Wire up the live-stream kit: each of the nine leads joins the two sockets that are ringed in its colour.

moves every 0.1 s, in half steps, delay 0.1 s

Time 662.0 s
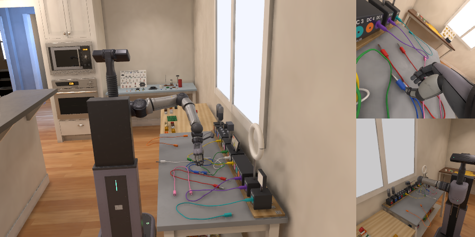C517 R527680616518598495473500404018t513524604i517555605m503555605r490557602e502607707

hold
hold
hold
R504512500500512500500
R513526499500522500500
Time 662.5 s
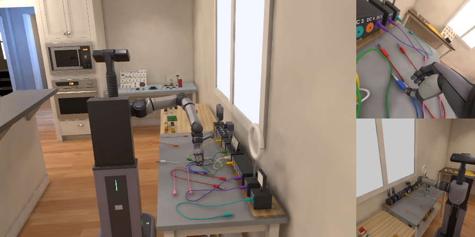C517 R527681616518598495472500404021t513522604i517557605m503556605r490557602e502608707

R517542497498528501500
R517548497498526501500
R511540498500518500500
R504528500
R502516503499504498500
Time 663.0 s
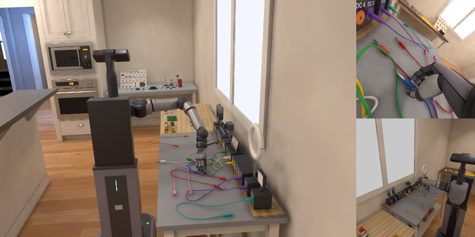C517 R530689615517598492457500410022t513522604i517557605m503556605r490557602e503613702

R501510509
R504510514
R505512516m500500501
R505514516
R506516517
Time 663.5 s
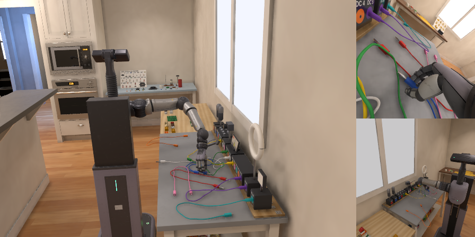C517 R530689616517598490457498410023t513522604i517557605m504558604r490557602e503613703

R507518519m500497501
R507520519m499496501
R507522515m499494501
R504524511m499493501
R504524511506500499500m499492501
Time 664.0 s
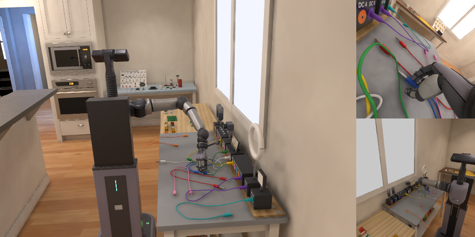C517 R531689617516598489457497410024t513522604i517557605m503561605r490557602e503613703

hold
R504524514m500491501
Rm500490501
hold
Rm500490501
Rm500490500
Rm500489500
R507522515
R503512510
R503502505509500499500m499489499
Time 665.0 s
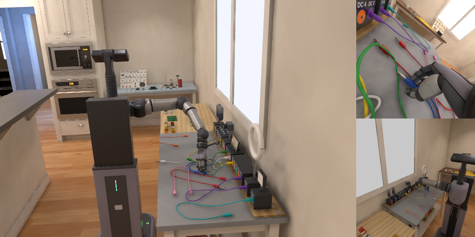C517 R530689616516598489457496410023t512522604i517557605m504558606r490557602e503613703

R509504499513502511500
R515504493520502521500
R516504488522502529500m500495499
R516502484523502531500
R515502482521502532500m500503500
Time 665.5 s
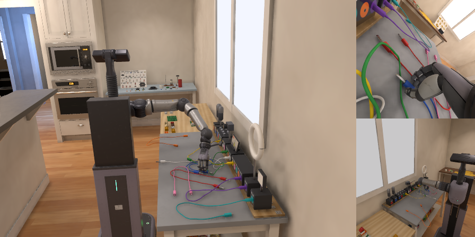C517 R532690616504600499456501410017t512522604i517557605m503547605r490557602e504616695

R511502484519500531500m500509500
R505506490512500521500m501507500
R502510496m501506500
R498514501
R499514503
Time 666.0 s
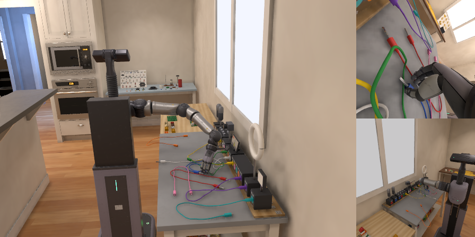C517 R534691613487599509455503411021t513522604i517557605m504555605r490557602e503620685

hold
R499504503
R502504511
R505504516
R506504522
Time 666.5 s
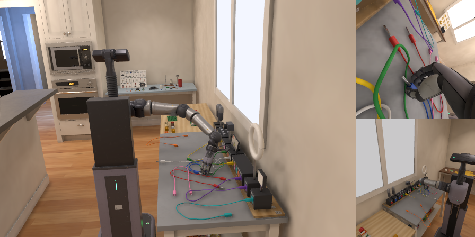C517 R534692613488599509455503411021t512523604i517557605m504556605r490557602e503621685

R508504525t501498501i500499500
R509504527
R510504524t501496502
R506504517t501494502
R501504513500498496500t501493502
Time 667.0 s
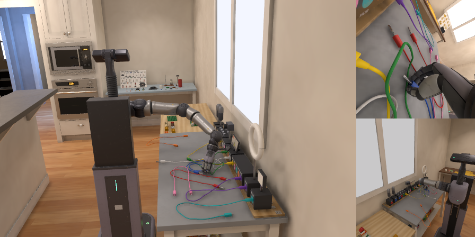C517 R536692617488599509455502411016t513528604i517556605m504556605r490557602e504620687

R490506511493494481500t501491502
R478506511487492466500t501489502
R469506514478490452500t500488502
R465506516477492451500t499488502
R471506513484496465500t496487502
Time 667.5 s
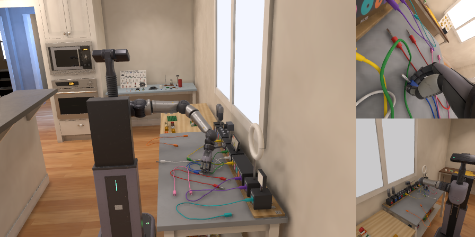C517 R534693618507600501460504408017t517526604i517556605m504556605r490557602e504615699

R480508510t494489502
Rt497500499m499501501
R495508503499500498500t499506499m499502502
hold
Rt500504499m499503502
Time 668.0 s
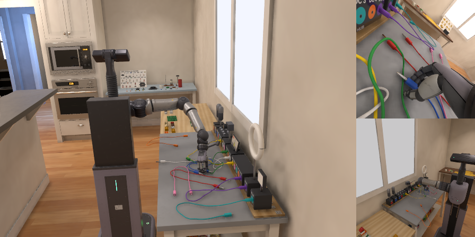C517 R532693619518598495462503408023t512519605i517556605m504554604r490555601e503613702

Rr499502501
Rt500501500m499504503
Rr499503502
Rm500505503
Rt500505500i500497501m500499502r500498501
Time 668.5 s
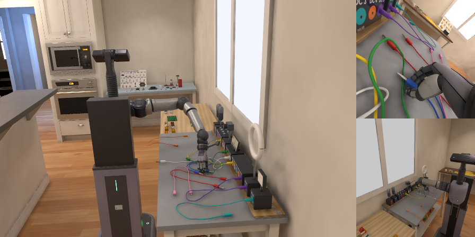C517 R532692619518598495462502408020t512522605i517556605m503554605r489555602e503613703

R495510503t500506500m500496501r500495500
R495512503t500506500i500495500m500496500r500495500
Rt500506499i500493499m500495500r500494500
R498510508t500501499i500493499m500501500r500495500
R498508508t500506498i500497499m500499500r500495500
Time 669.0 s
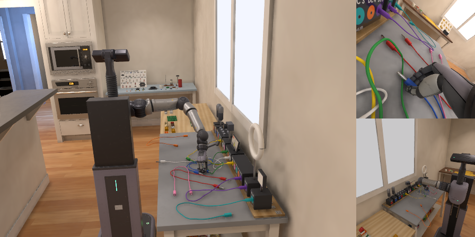C517 R532692618518598495462502408011t512527605i517551606m504550605r489549602e503613702

R498506508t502517494i500493497m500497499r500498500
R499500505t503527489i499487495m500493498r500500501
R499490505t504528487i499484493m500492497r500498499
R499476505r501496498
R498460504t503526488
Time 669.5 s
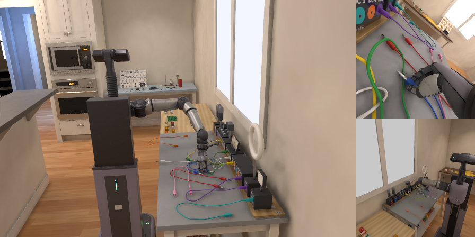C517 R532692619518598496462503408008t513530604i517551606m503551605r489547602e503613703

R497444511499498498500t501519492i501487495m500494498r500498499
R496436524499492498500t501519493r500499500
R492442549497484499500e482454555
R490452573498478501500e475448567
R491468590500478500500
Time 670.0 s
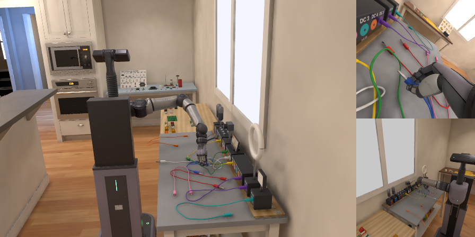C517 R531681624519598496467502406009t514530604i518551606m503551605r490546602e500606712

R490480597502478499500t502523490i498485494m501493497r500497499
R493490600504480500500t502525489i498484494m501492497
R494494599506482499500t503528487i499482493r500497499
R495498601506484499500r500497499
R495500601508486498500t502525489i499483494
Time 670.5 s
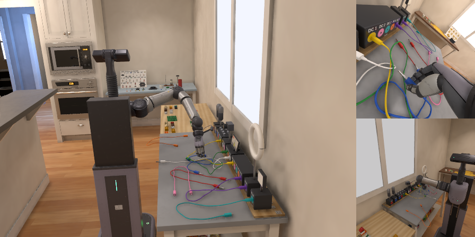C517 R530678644520598501481505402008t514530604i519551606m504551605r489546602e492597726

R497500600509486499500t501520491i497486495m500494497
R497498600509484499500t501521491m500493497
R497498600507484500500
R497498600507484500500
R494500599507484500500
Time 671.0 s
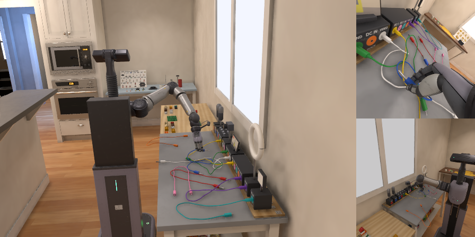C517 R530678665520598508492510401008t514530605i517551606m503550605r489545602e483592736

R496500598509484499500
R496498598509484499500
R497498600509486499500
R497498600508486502500
R498498597508486502500
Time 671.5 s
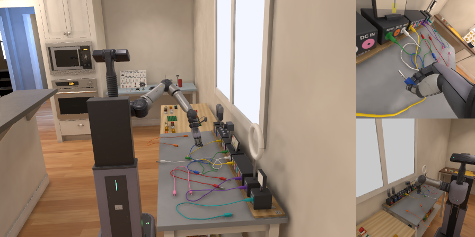C517 R529678684519597515502515401008t514530605i517551606m503550605r489545602e474589743

R497498588507486500500
R497498576507488500500
R497498558505490501500
R499498540
R499500526503496501500
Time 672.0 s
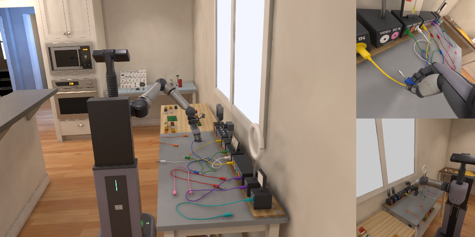C517 R529678703516596522512520403008t514530605i517551606m503550605r489545602e465589749

R499500517
R498498508502498499500
R498498504
hold
hold
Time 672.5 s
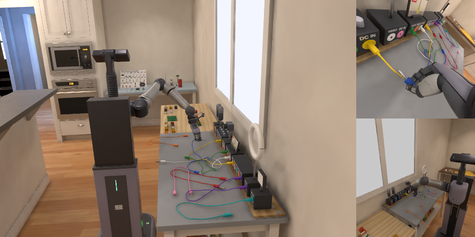C517 R529678706516596523513521403008t514530605i517551606m503550605r489545602e464589749

hold
hold
hold
R499498498
R498498497
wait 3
R498498513
R499498529504502500500
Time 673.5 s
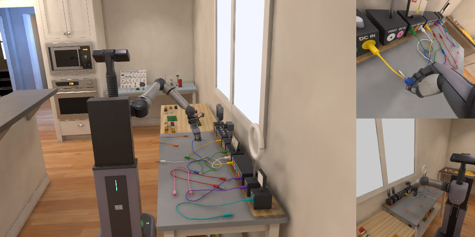C517 R529678705516596523513521403008t514530605i517551606m503550605r489545602e464589749

R498498550507504500500
R498498567512504500500
R497498576513506502500
R497498581514506503500
R497498581515506502500
